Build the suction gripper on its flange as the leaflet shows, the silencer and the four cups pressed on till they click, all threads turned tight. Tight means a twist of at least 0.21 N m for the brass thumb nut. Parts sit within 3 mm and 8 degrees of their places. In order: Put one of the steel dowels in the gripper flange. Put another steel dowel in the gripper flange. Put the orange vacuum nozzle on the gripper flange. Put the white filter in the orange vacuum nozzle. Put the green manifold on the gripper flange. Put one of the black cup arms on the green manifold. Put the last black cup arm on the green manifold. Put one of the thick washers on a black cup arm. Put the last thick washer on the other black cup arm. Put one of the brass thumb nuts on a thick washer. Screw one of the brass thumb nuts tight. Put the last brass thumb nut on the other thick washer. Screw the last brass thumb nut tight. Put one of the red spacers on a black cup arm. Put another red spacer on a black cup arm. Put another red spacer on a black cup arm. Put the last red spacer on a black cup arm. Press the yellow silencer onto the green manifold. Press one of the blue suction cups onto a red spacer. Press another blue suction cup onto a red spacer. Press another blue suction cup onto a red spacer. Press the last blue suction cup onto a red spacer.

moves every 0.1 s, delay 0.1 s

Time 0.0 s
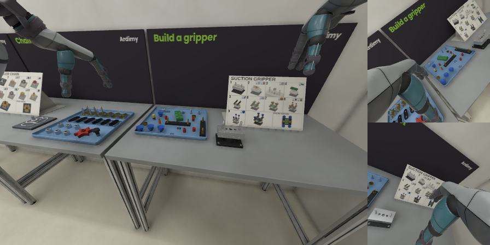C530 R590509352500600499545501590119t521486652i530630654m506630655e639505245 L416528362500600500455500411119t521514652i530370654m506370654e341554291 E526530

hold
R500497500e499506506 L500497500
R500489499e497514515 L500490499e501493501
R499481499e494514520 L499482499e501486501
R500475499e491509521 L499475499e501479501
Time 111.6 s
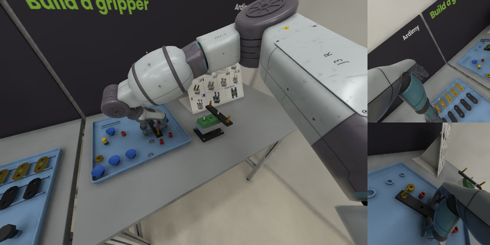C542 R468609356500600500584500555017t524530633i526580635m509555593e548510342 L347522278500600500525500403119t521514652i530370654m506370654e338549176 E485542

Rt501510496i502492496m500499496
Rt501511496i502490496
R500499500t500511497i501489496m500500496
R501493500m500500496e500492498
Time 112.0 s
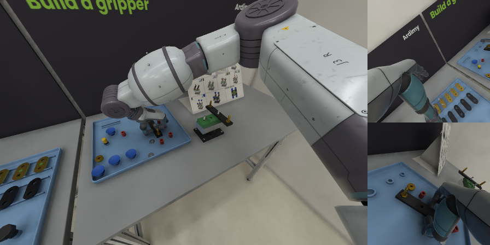C542 R468609356500600500584500555012t525534632i526579634m509554589e548510342 L347522278500600500525500403119t521514652i530370654m506370654e338549176 E485542

R503485499i502488496m500500496
R511477497500501500500t501511496m500500496
R521473495m500500496
R531470494500501500500
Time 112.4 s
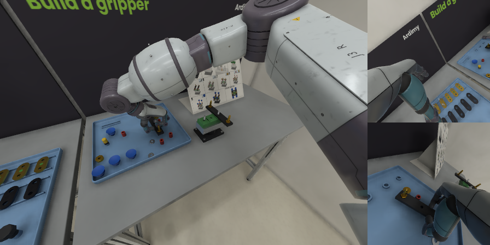C542 R473601355500600500584500554012t524534633i526579635m509554583e554504341 L347522278500600500525500403119t521514652i530370654m506370654e338549176 E485542

R538471492m500500496e540481493
R542472492499502500500e544481491
R544474491e544483489
R545475491500502499500m500501498e545484487
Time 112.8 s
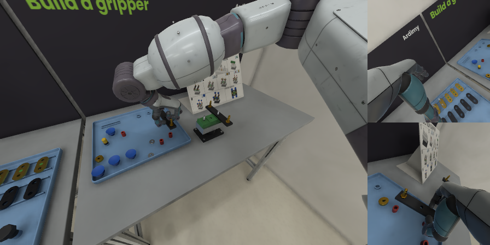C542 R490589352499600500585501552012t524534633i526579635m509555580e573496337 L347522278500600500525500403119t521514652i530370654m506370654e338549176 E485542

R545476491500502499500e546485485
R545476491500502499500
R545477491499502499500
R542481492499502500500
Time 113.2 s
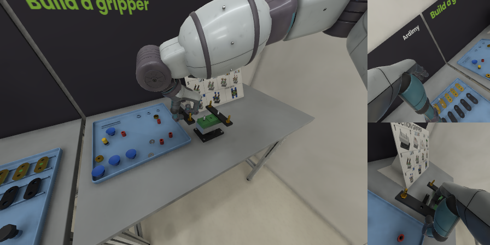C542 R509579348500600500587500550013t524534633i526579635m509556579e593491330 L347522278500600500525500403119t521514652i530370654m506370654e338549176 E485542

R538485493500502500500e539495482
R533489493500502499500
R528494494
R521502496
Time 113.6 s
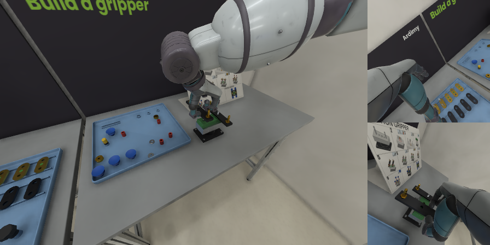C542 R525574345499600500588501548013t524534633i526579635m509556579e609491323 L347522278500600500525500403119t521514652i530370654m506370654e338549176 E485542

R514508497
R507511499
R502509500500501499500
R499505500
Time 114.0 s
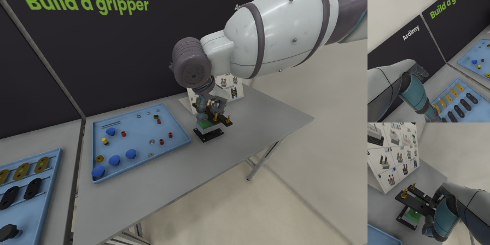C542 R528578344500600500588500548013t524534633i526579635m509556579e612494323 L347522278500600500525500403119t521514652i530370654m506370654e338549176 E485542

hold
hold
hold
hold
hold
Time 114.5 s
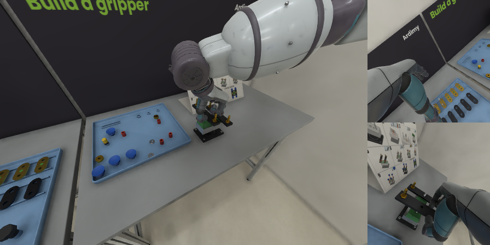C542 R528578344500600500588500547013t524534633i526579635m509556579e611494323 L347522278500600500525500403119t521514652i530370654m506370654e338549176 E485542

hold
R500501500501500501500
R501503500502500502500
R501506500
R501507501501500501500
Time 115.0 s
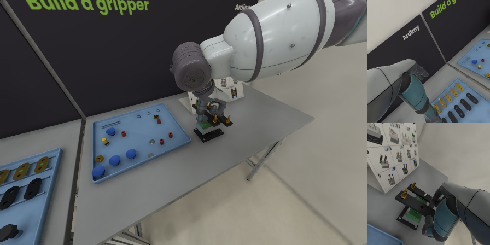C542 R528580344499600502588500547013t524534633i526579635m509556579e612495323 L347522278500600500525500403119t521514652i530370654m506370654e338549176 E485542

R500507501
R499506500e498500501
R499504499
hold
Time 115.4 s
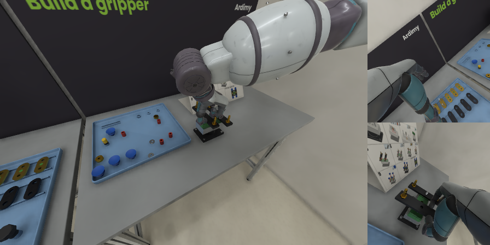C542 R528582344498600502588501547013t524534633i526579635m509556579e612495323 L347522278500600500525500403119t521514652i530370654m506370654e338549176 E485542

hold
hold
R500504500
R500508500
R500509501
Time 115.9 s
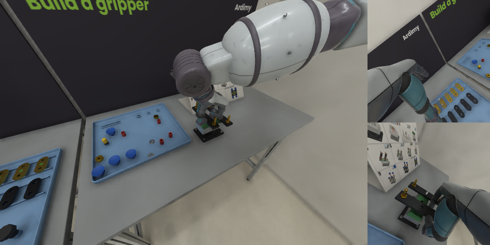C542 R528584344498600502588501547013t524535633i526579635m509556579e612496324 L347522278500600500525500403119t521514652i530370654m506370654e338549176 E485542

R500508501
R500507500
R500505499
hold
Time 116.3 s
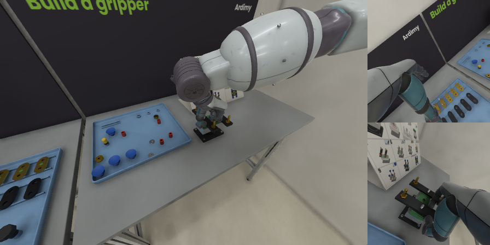C542 R528587344498600502588501547013t524535633i526579635m509556579e611498325 L347522278500600500525500403119t521514652i530370654m506370654e338549176 E485542

R500501500
R500500500
hold
Rt501508497i501491496
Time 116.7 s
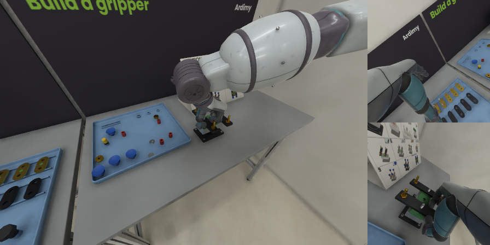C542 R528587344498600502588500547013t524535633i526579635m509556579e611498325 L347522278500600500525500403119t521514652i530370654m506370654e338549176 E485542

Rt500503499i500497499
Rt500499500i500501500
hold
Rt500499500
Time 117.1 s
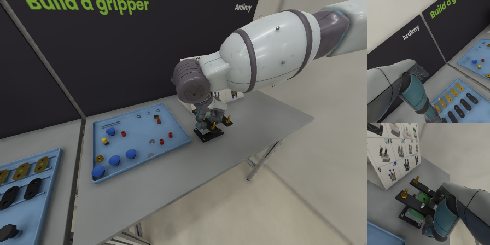C542 R528587344498600502588501547015t524533634i526581635m509555578e611498325 L347522278500600500525500403119t521514652i530370654m506370654e338549176 E485542

Rt500499500i500501500
Rt500496500i500503499
Rt500494501i499505500
Rt500496500
Rt500500499i500501500
Rt500502499
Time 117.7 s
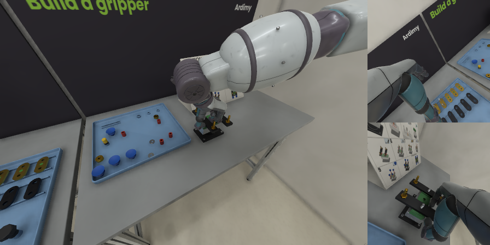C542 R528587344498600502588501547022t524529633i526585635m509555578e611498325 L347522278500600500525500403119t521514652i530370654m506370654e338549176 E485542

hold
hold
R500493500t500502500i499500500m500499515
R500485500m500499512
R500479500e502487493
